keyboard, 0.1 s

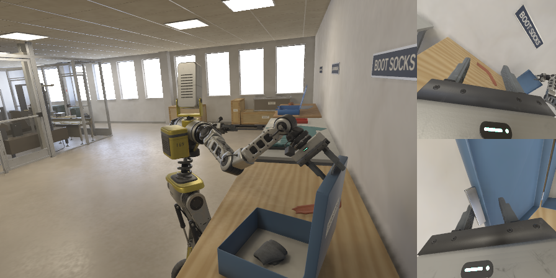R 369 311 726, 59 68 -43, -56 73 40, 53. L 171 381 1819, 90 0 -44, -38 -50 -78, 70. Base. Camera 1513, -1 24 97, 100 6 0

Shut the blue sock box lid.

R> a16 r3 w11 x3
